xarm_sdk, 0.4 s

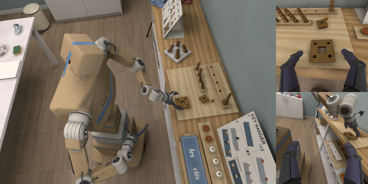R 269 -95 124, 11 94 -33, 98 -5 19, 126, tips 0 -74 146, 0 74 147. L 547 143 69, 72 25 -65, 32 -95 0, 110, tips 0 64 146, 0 -63 147. Base. Camera 469 -559 1381, -15 49 -86, 99 14 -9
right.set_servo_cartesian([269.2, -95.0, 124.2, 150.1, -67.7, 115.1])
right.set_gripper_position(850)
right.move_thumb(0.0, -74.4, 146.1)
right.move_index(0.0, 73.7, 146.7)
left.set_servo_cartesian([547.4, 143.2, 68.6, -179.9, -49.7, 18.9])
left.set_gripper_position(740)
left.move_thumb(0.0, 63.5, 146.2)
left.move_index(0.0, -62.9, 146.6)
base.move(0.0, 0.0, 0.0)

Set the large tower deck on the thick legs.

right.set_servo_cartesian([269.2, -95.2, 124.1, 150.1, -67.7, 115.1])
left.set_servo_cartesian([569.6, 151.8, 29.1, -180.1, -50.0, 18.8])
left.set_gripper_position(739)
left.move_thumb(0.0, 63.4, 146.2)
left.move_index(0.0, -62.6, 146.4)
base.move(-0.1, 0.0, 0.0)
